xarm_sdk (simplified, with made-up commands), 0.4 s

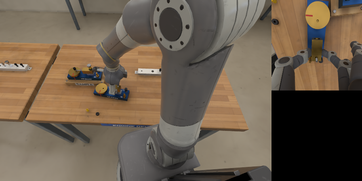R 444 125 91, 7 2 -100, 88 -47 5, 21, tips 0 -24 175, 30 100 174, 0 20 177, -30 95 176. Base. Camera 7 137 720, 51 -15 -85, -28 -96 0
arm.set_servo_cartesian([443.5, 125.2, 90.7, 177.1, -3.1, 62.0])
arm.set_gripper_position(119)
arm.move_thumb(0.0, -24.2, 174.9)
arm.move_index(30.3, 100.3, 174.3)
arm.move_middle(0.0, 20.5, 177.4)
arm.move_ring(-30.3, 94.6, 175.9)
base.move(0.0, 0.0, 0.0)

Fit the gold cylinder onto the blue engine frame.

arm.set_servo_cartesian([443.3, 125.0, 71.5, 177.0, -3.2, 62.0])
arm.set_gripper_position(38)
arm.move_thumb(0.0, -3.5, 166.3)
arm.move_index(30.3, 100.7, 174.1)
arm.move_middle(0.0, -11.9, 161.7)
arm.move_ring(-30.3, 95.2, 175.8)
